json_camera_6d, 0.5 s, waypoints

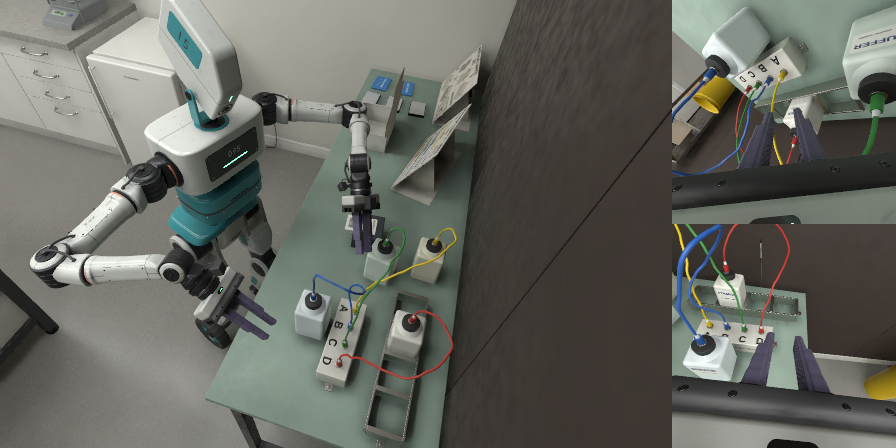R -169 253 976, 72 62 32, -33 70 -63, 30. L 85 77 1222, 6 99 9, 67 -11 74, 30. Base. Camera 1217, 5 -65 -76
{"right": {"position": [-0.169, 0.253, 0.976], "rotation": [0.616, -0.347, -0.707, -0.327, 0.704, -0.631], "gripper": 0.030}, "left": {"position": [0.085, 0.077, 1.222], "rotation": [-0.743, -0.021, 0.669, 0.667, -0.109, 0.737], "gripper": 0.030}, "base": [0.000, 0.000, 0.000]}

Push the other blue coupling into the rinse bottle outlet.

{"right": {"position": [-0.169, 0.253, 0.976], "rotation": [0.616, -0.347, -0.707, -0.326, 0.705, -0.630], "gripper": 0.030}, "left": {"position": [0.054, 0.177, 1.249], "rotation": [-0.348, -0.190, 0.918, 0.929, -0.200, 0.311], "gripper": 0.030}, "base": [0.000, 0.000, 0.000]}
